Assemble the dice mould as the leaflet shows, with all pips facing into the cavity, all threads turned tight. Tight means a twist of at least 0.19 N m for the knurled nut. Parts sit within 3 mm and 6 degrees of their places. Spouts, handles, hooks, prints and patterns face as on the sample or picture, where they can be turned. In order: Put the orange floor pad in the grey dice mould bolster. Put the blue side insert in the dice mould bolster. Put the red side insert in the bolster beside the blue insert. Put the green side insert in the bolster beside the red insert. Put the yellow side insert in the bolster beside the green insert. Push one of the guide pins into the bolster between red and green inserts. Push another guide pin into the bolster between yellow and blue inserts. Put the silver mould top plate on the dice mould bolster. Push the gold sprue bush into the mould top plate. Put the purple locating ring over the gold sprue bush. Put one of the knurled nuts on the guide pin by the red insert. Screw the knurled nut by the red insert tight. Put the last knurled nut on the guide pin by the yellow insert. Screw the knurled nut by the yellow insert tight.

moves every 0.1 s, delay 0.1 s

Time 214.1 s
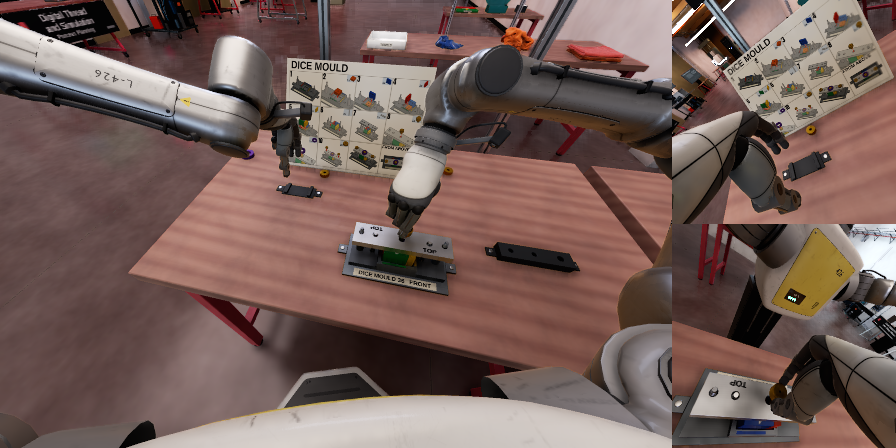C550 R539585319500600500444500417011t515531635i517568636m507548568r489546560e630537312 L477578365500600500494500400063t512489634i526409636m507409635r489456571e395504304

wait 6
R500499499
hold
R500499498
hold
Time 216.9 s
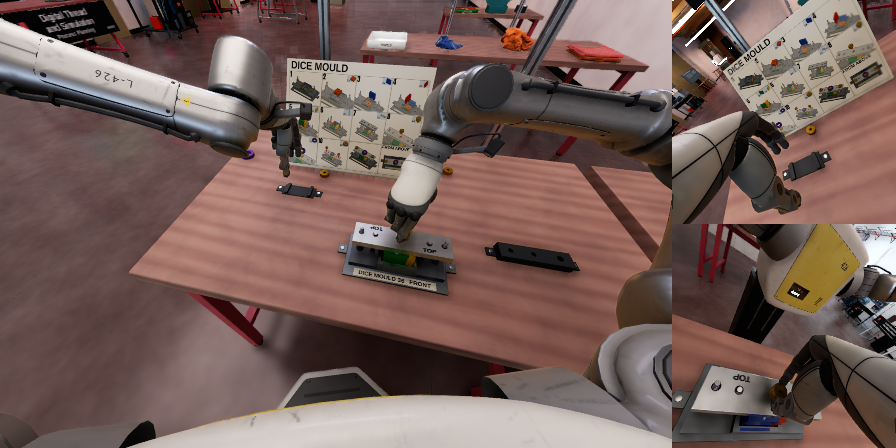C550 R539589320500600501443500418011t515531634i517568636m507548568r489546560e631539312 L477578365500600500494500400063t512489634i526409636m507409635r489456571e395505304

R499502499t501508498i501492498
Rt500503499i500497499
Rt500499500i500501500
R500501499
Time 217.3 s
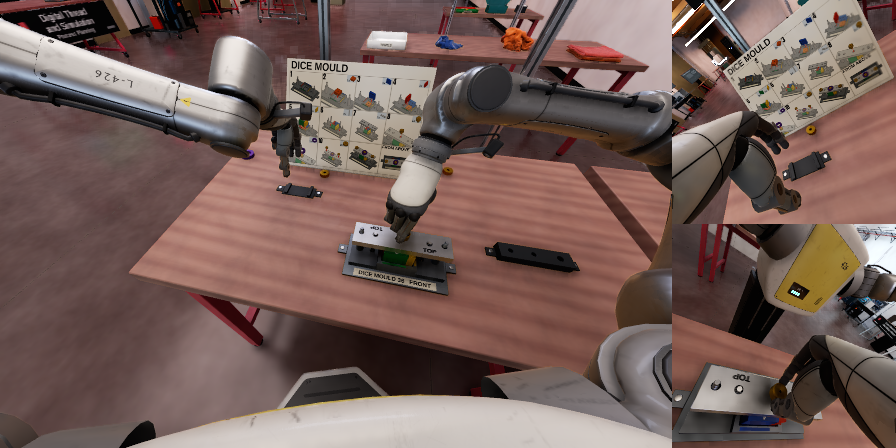C550 R539589320500600501443500418011t515531634i517569636m507548568r489546560e631539312 L477578365500600500494500400063t512489634i526409636m507409635r489456571e395505304

Rt500499500i500501500
Rt500499500i500501500
Rt499497500i500503500
Rt499496500i500506500m500499503r500499503
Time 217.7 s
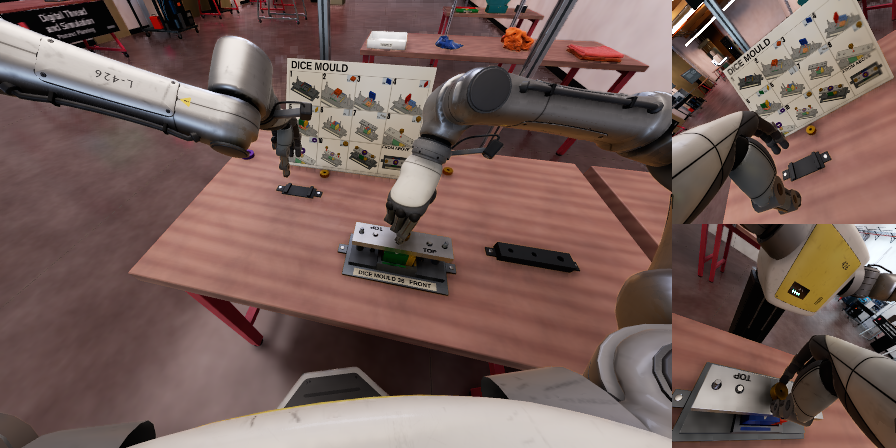C550 R539590320500600500443500418014t515529634i517571636m507548568r489546560e631539312 L477578365500600500494500400063t512489634i526409636m507409635r489456571e395505304

Ri500504500m500499507r500498506
Rt500499500m500498508r500497507
Rm499500507r500499506
R499496499t500497500i500503500m499500505r500500505
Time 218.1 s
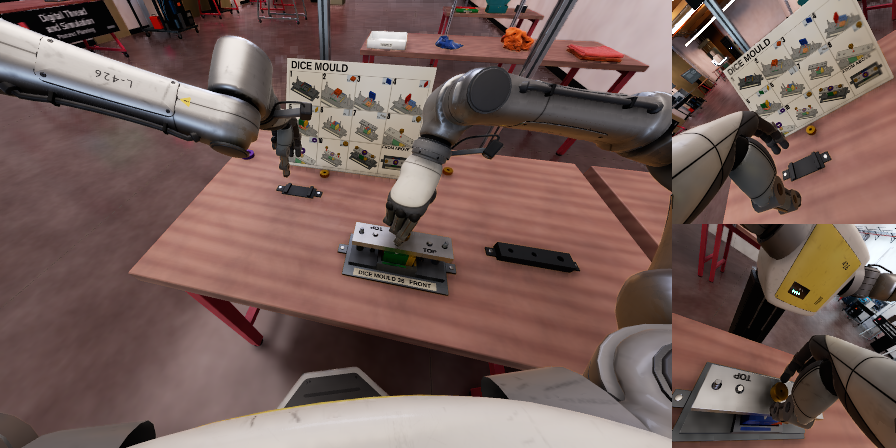C550 R539590320500600500443500418019t514526634i517576636m507547575r489544566e631539312 L477578365500600500494500400063t512489634i526409636m507409635r489456571e395504304

R500493499t499496500i499504500
R500493499
R500495500
R502492503
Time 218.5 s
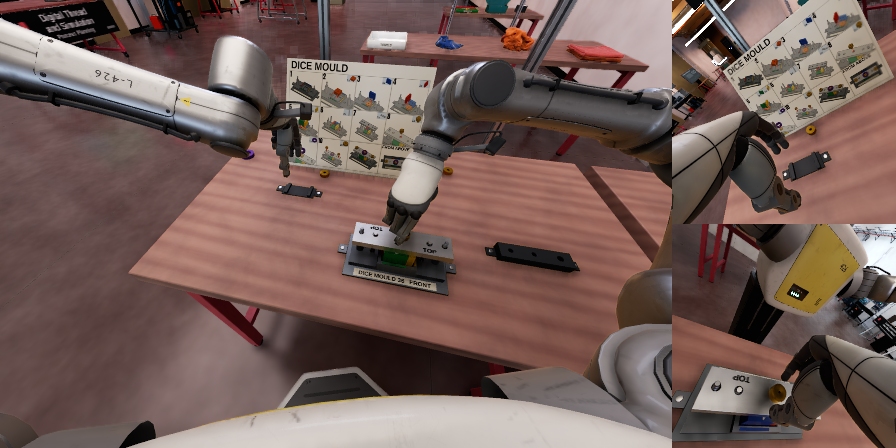C550 R539588320500600501444500417024t514522634i516579636m506547580r489544571e631538312 L477578365500600500494500400063t512489634i526409636m507409635r489456571e395505304

R504489506
R506491509e499494500
R507495511
R506499510
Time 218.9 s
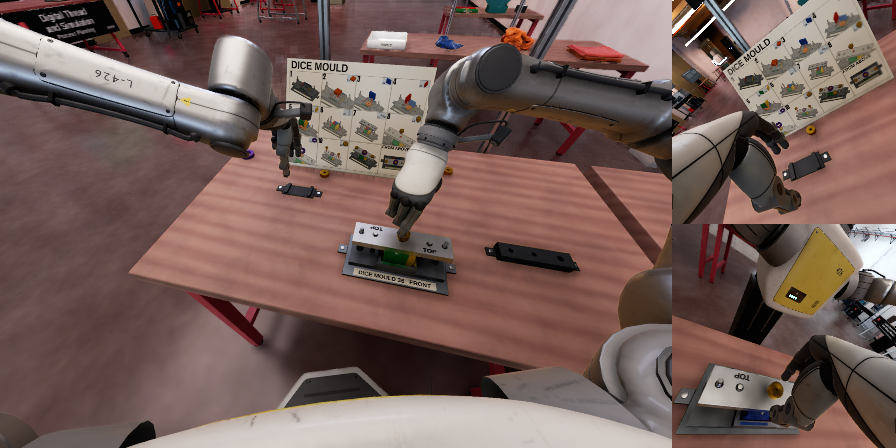C550 R541585323500600500444500417025t514522634i516579636m506547580r489544571e631537312 L477578365500600500494500400063t512489634i526409636m507409635r489456571e395505304

R505502507
R503504504
R501504501
R499505499
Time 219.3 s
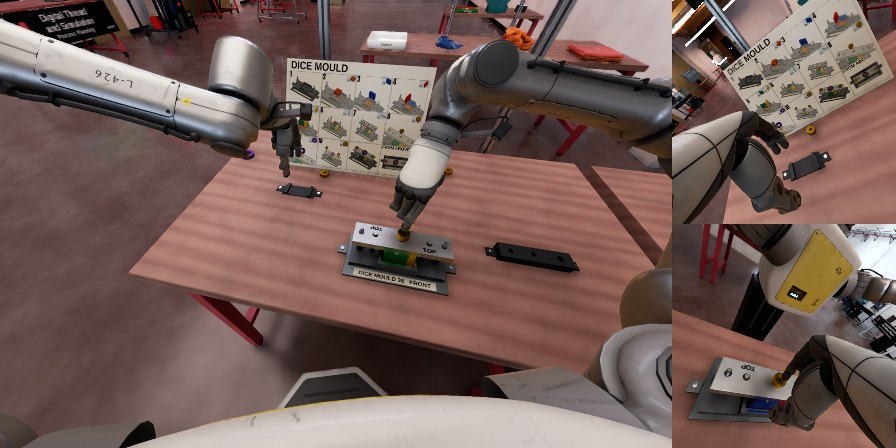C550 R543586327500600500443500418025t514522634i516579636m506547580r489544571e631537311 L477578365500600500494500400063t512489634i526409636m507409635r489456571e395505304

R499505499
R500508499i500501500
R500510499
R500511499
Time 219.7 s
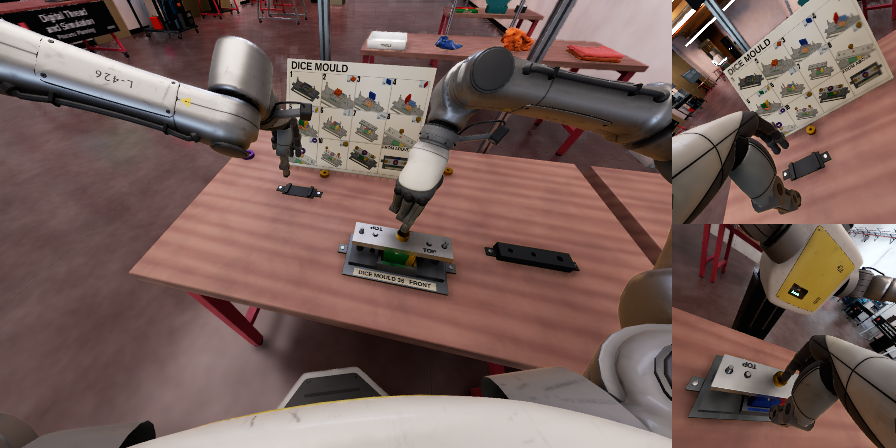C550 R543588327500600500444500417024t514522634i516578635m506547580r489544571e631539312 L477578365500600500494500400063t512489634i526409636m507409635r489456571e395505304

R500510499
R500510499
R500513500
R501514500i500503501
